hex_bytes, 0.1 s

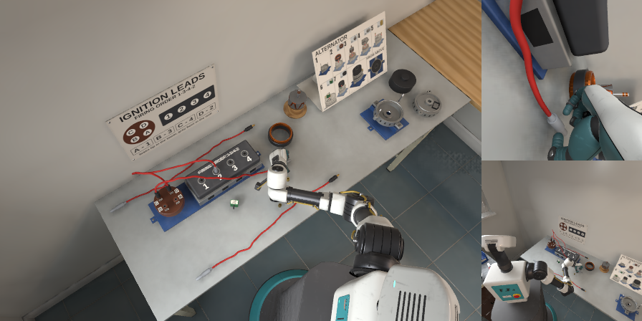R 184 1365 636, 54 81 23, -39 0 92, 18, tips 17 23 107, 17 70 108, 6 44 74, -10 41 66, -21 39 59. Base. Camera 1374, -1 90 43, 100 1 0

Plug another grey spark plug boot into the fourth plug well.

8177F78177A27EB795CE1800800800800800800800800800800800800800800800800800800
